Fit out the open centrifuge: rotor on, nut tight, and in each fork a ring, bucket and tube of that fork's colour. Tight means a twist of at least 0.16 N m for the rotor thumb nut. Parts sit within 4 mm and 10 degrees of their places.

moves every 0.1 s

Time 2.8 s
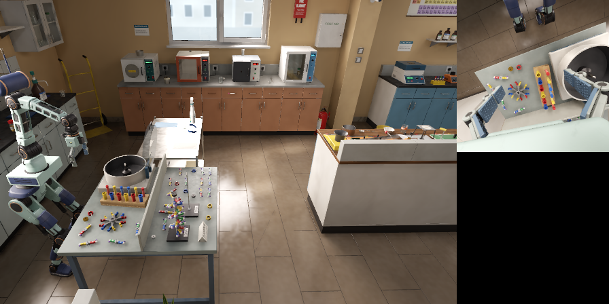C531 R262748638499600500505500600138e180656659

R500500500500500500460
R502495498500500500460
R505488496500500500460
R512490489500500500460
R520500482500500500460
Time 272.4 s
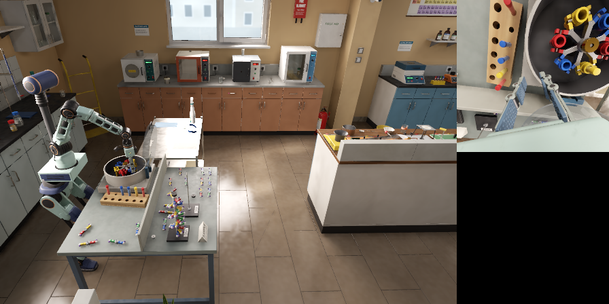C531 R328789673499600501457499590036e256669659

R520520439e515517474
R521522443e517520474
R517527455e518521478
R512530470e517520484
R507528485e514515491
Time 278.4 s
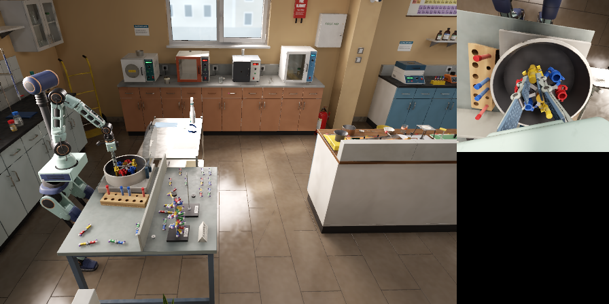C531 R288791697500600500459500591018e227657685

R500506499
hold
hold
hold
R500499500500500500518
hold
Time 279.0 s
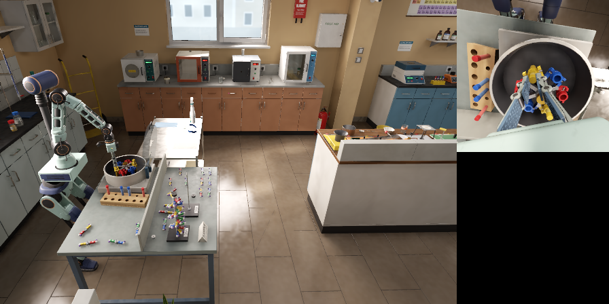C531 R288792697500600500458500591020e228658686

hold
hold
hold
hold
R500494500
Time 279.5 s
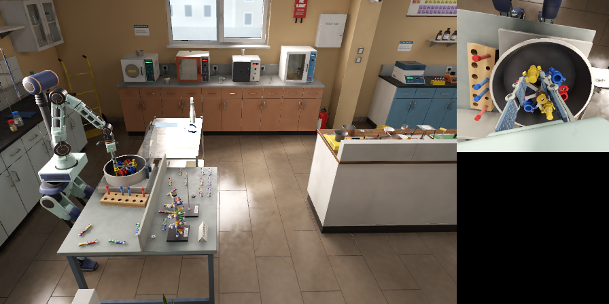C531 R288791697500600500458500591036e228658686

R500482499
R500476494500501500500
R498480485
R497490471500501500500
R496501456500502500500
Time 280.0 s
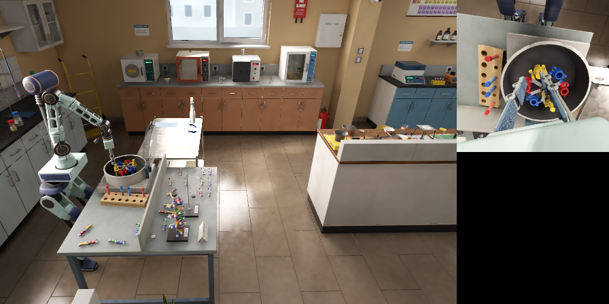C531 R287783691500600500460500591036e220656679

R497511446499503500500
R498519442499503501500
R499524443499503501500
R499528446499503500500e535506510
R499531456499503500500
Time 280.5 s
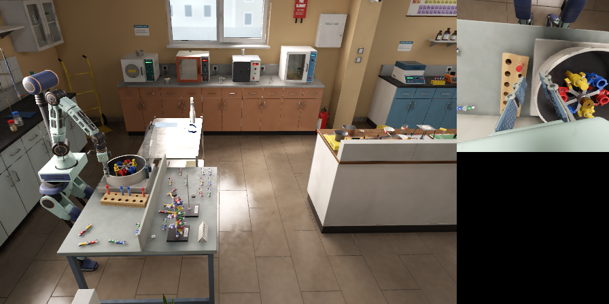C531 R286793661500600501465499594036e230657680

R499535471
R500534485
R500528495
R500518499
R500508500
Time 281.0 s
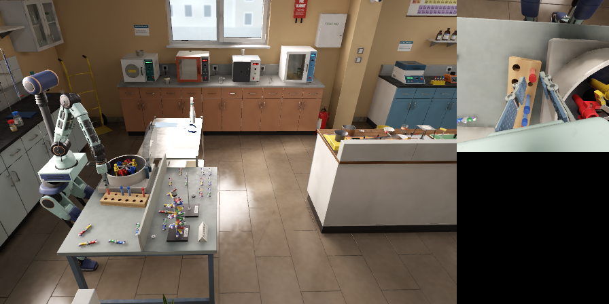C531 R285808653499600500466500594036e248663681

hold
hold
R500499501500501500479
hold
R500500500500500500500
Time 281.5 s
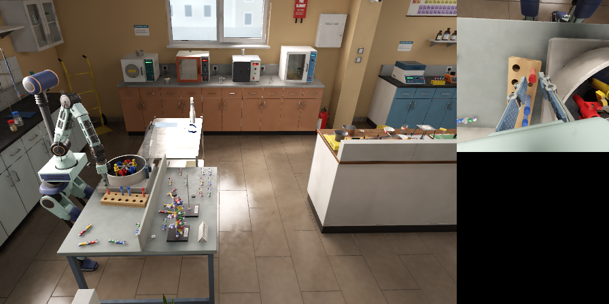C531 R285808653500600500467500594025e248663681

hold
R500498500
R500487500
R500472500500500500495
R501457503
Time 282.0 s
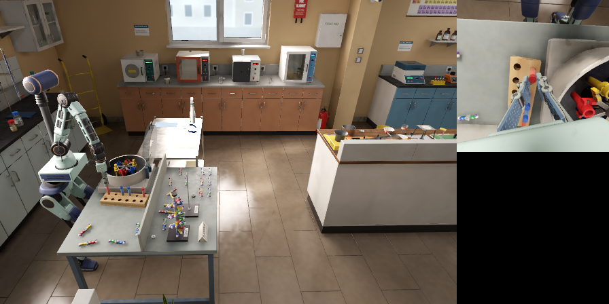C531 R285802653500600500467500594018e242661681

R501447508500499500500
R502442516
R503441523
R506446534
R508453544500499501500
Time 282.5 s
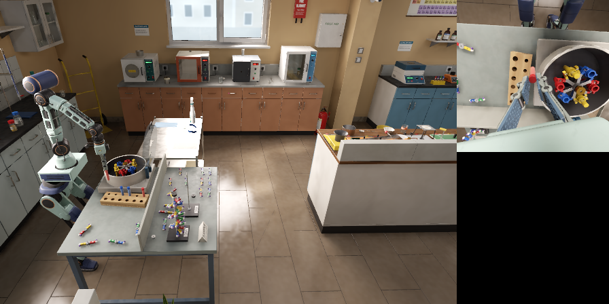C531 R287773663501600500466501594018e213655672

R510464554
R511474560501499501500
R513483564
R515490566501499500500
R516495566
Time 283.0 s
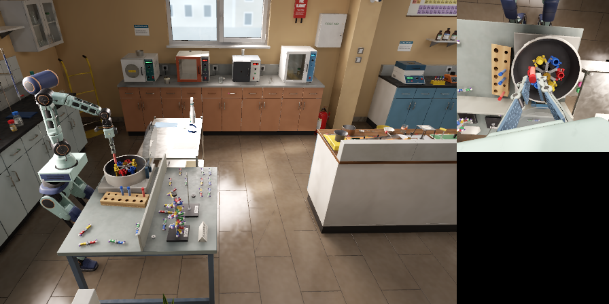C531 R294760694500600499464501593018e216655676

R517500565501499500500
R515508558502499500500
R513517550
R508523532501499499500
R504525517
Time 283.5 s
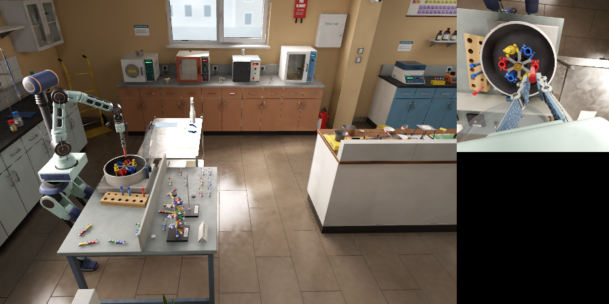C531 R301765722499600499463501593018e229658690

R501516506
hold
hold
hold
R501505500e500501505
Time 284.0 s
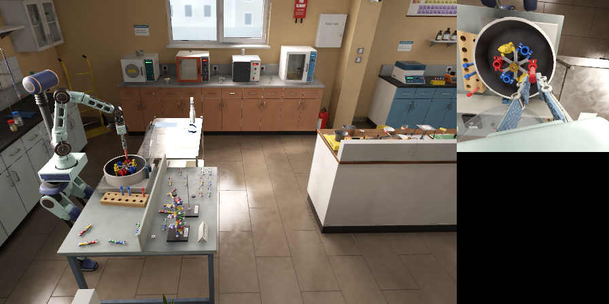C531 R301769723500600500463500593018e230659691

R501509500
R500513500
R500516499
R500524500
R501531501
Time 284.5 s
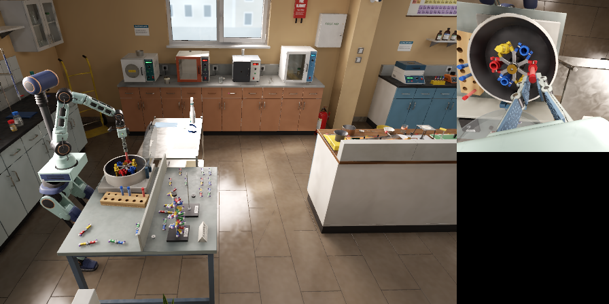C531 R302777723500600500463500593018e233660695

R501534500
R500531500
R500523500
R500514500
R500506500
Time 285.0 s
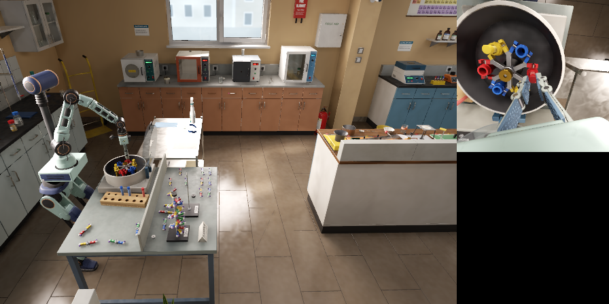C531 R302791723500600500463500593018e240663701

hold
hold
R499500500500500500518
hold
R500500500
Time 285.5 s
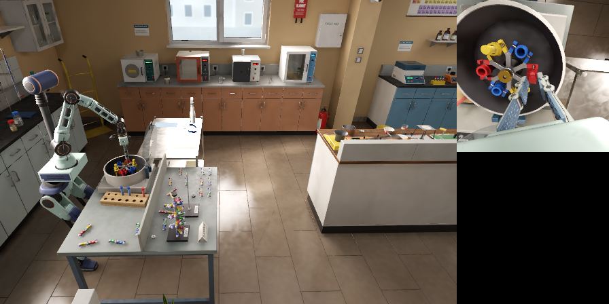C531 R302792723500600500463500593030e240664701

hold
R500498500
R500488499
R502478497
R506476486
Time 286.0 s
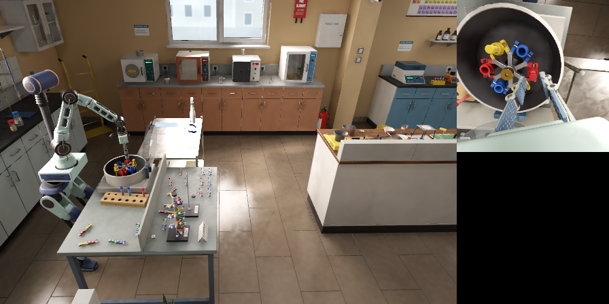C531 R302787723500600500463500593036e238662699

R511481473
R516489458
R521497447
R525503442
R527506442
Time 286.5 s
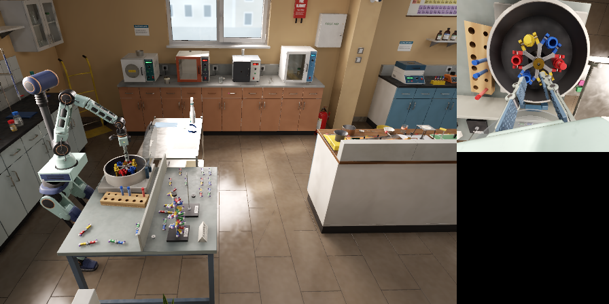C531 R311782700500600500463500593036e240661692

R527508443e524509496
R527510443
R527511443
R527512444
R531514446
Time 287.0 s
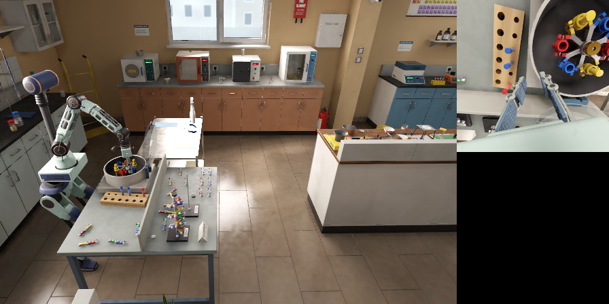C531 R326787669499600501463499593036e256668686

R536516451
R542519459
R545522468
R538527479
R526530489
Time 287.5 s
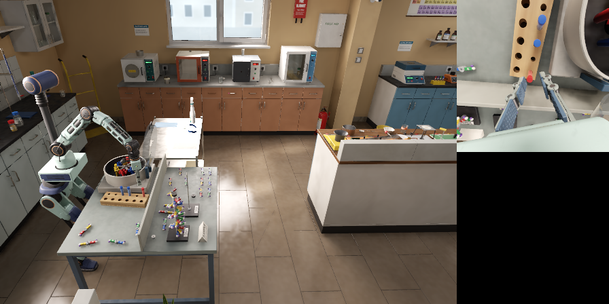C531 R347799649499600501463499593036e277685677

R513527497
R505523501
R501513502
hold
hold
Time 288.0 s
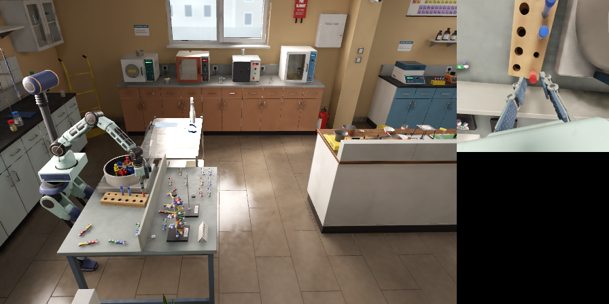C531 R350808648500600500463500593036e282690676

hold
R500500500
hold
R500500500500500500479
hold
hold
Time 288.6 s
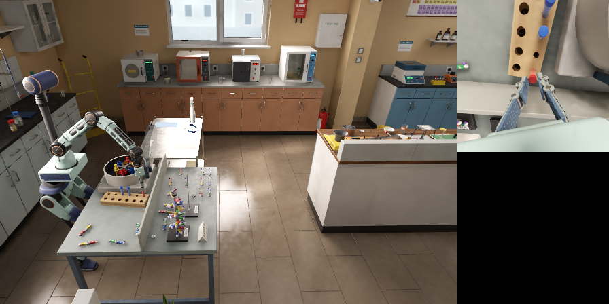C531 R350808648500600500463500593018e282690676

hold
hold
hold
R500493500500500500495
R500479500
R496465502
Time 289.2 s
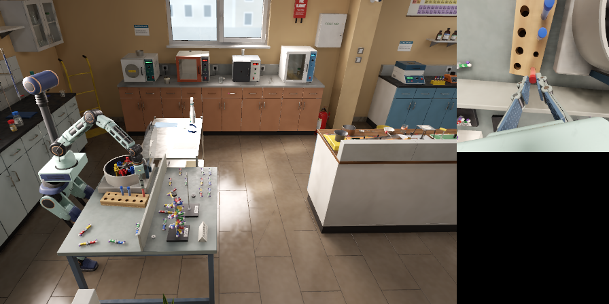C531 R350802648500600500463500593018e281688676

R490458504e480478508
R480455510
R467455518
R459457524
R458459530
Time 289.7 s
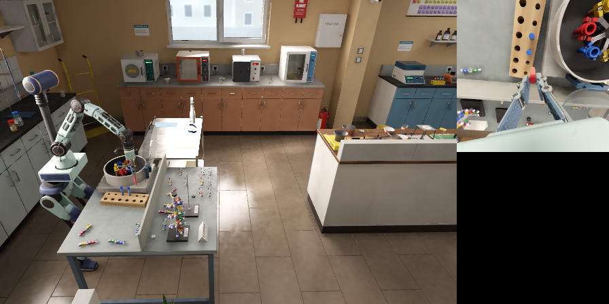C531 R335779657501600500463501593018e262672682

R459463537
R460468542
R458473544
R457477544500499502500
R459485541
